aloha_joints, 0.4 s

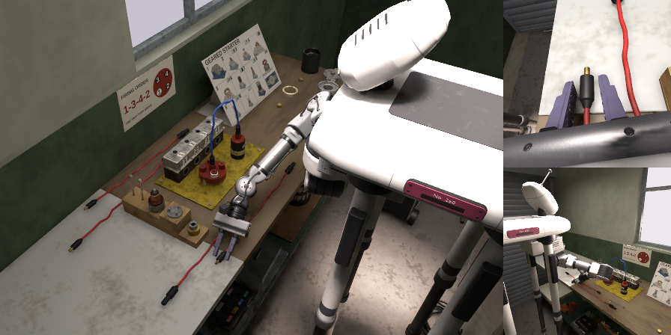R joints 72 87 -133 135 -65 23 -73, 476 137 8, -10 80 -59, 99 13 1, 29. Torso joints 667. Base. Camera 30 824 1145, 34 -65 -68, -87 -49 4
[1.252, 1.523, -2.314, 2.352, -1.130, 0.400, -1.281, 0.27, 0.667, 0.000, 0.000, 0.000]

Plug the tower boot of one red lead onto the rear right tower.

[1.251, 1.523, -2.314, 2.351, -1.130, 0.400, -1.282, 0.00, 0.667, 0.000, 0.000, 0.000]
